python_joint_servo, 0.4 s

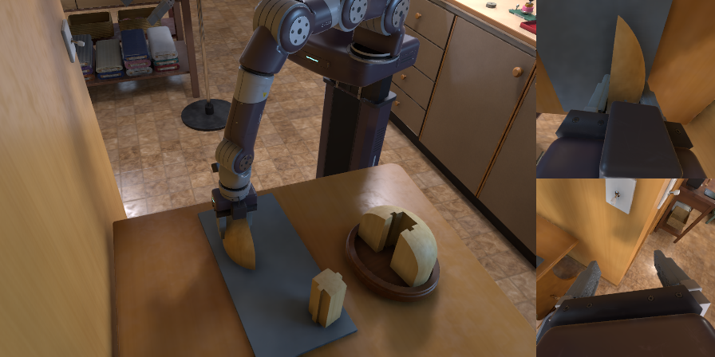R joints 49 8 21 131 114 46 0, 416 -372 408, 83 4 -55, 26 -91 32, 94. L joints 4 75 4 81 4 18 63, 516 215 67, 5 -2 -100, 94 -33 6, 50. Torso joints 830. Base. Camera 878 796 816, -47 -59 -65, -78 62 1
right.servo_j([0.850, 0.135, 0.365, 2.282, 1.992, 0.797, 0.004])
right.gripper.move(0.094)
left.servo_j([0.069, 1.307, 0.069, 1.406, 0.068, 0.307, 1.102])
left.gripper.move(0.050)
torso.move(0.830)
base.move(0.000, 0.000, 0.000)

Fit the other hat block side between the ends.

right.servo_j([0.852, 0.134, 0.366, 2.285, 1.991, 0.799, 0.003])
left.servo_j([0.123, 1.199, 0.097, 1.519, 0.080, 0.276, 1.048])
left.gripper.move(0.036)
base.move(0.000, 0.000, -0.001)
